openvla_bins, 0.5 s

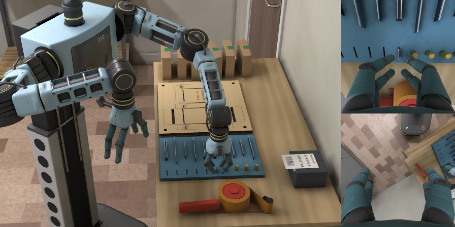R -121 83 1433, 1 82 58, 53 -49 69, 112, tips 19 -66 131, 19 66 131, -19 66 131, -19 -66 131. L 166 191 1831, 2 82 57, 100 -4 2, 14, tips 19 15 131, 19 -15 131, -19 -15 131, -19 15 131. Base. Camera 2056, -2 -82 -57

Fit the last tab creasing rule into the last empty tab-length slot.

128 128 128 128 128 128 255 128 128 128 128 128 128 128 128 128 128 128 128 129 134 133 128 128 128 14 128 124 128 128 131 128 128 131 128 128 124 128 128 128 128
